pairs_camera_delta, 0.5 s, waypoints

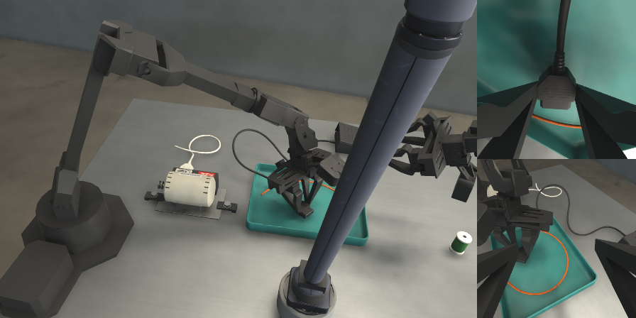R 285 -22 756, -75 4 67, 55 -53 65, 66. L 138 99 844, 16 86 48, 76 -41 50, 30. Camera 1503, 3 -76 -65

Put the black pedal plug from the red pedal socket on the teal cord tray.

R: position x=+0 y=+0 z=+0 rotation rx=-0.1 ry=+0.0 rz=+0.1 | L: position x=+2 y=+4 z=+3 rotation rx=+0.0 ry=+0.2 rz=-0.3 grip=+18
